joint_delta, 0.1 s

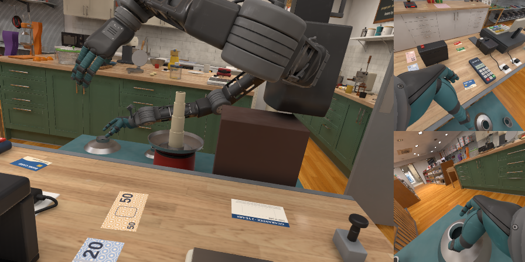R joints 39 9 -45 54 -22 -40 133, 762 -122 77, 65 45 -61, 57 -82 0, 47, tips 15 4 124, 15 89 125, 6 43 75, -10 40 66. L joints 102 70 -86 114 -110 91 -45, 561 343 435, 46 -40 -80, -20 -92 34, 96, tips 15 12 123, 21 -106 124, 4 -106 125, -13 -107 122. Torso joints 373. Base. Camera 207 965 523, 11 -94 -32, -98 -15 12

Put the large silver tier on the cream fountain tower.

R502494501480490513510501t501500500i500500500m500500500r500500499 B500500500
